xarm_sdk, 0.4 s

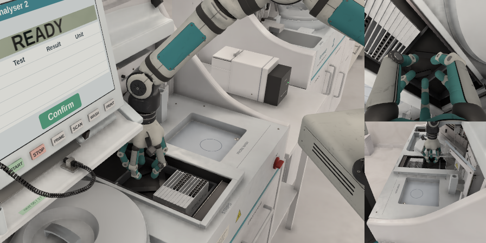R 380 519 69, -1 2 -100, 82 58 0, 51, tips 0 -37 147, 31 -10 146, 19 26 146, -19 26 146, -30 -10 147. Camera -553 695 792, 82 -24 -52, -26 -96 4
arm.set_servo_cartesian([380.2, 519.3, 68.8, -179.9, -1.1, 125.1])
arm.set_gripper_position(276)
arm.move_thumb(0.0, -36.7, 146.7)
arm.move_index(30.9, -9.8, 146.3)
arm.move_middle(19.0, 25.9, 146.5)
arm.move_ring(-19.2, 25.9, 146.3)
arm.move_little(-30.4, -10.0, 146.7)

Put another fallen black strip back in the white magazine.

arm.set_servo_cartesian([378.5, 520.6, 62.8, -179.7, -1.2, 122.7])
arm.set_gripper_position(274)
arm.move_thumb(0.0, -34.7, 146.7)
arm.move_index(31.9, -10.8, 146.3)
arm.move_middle(20.0, 26.9, 146.5)
arm.move_ring(-19.2, 26.9, 146.3)
arm.move_little(-32.3, -10.0, 146.7)
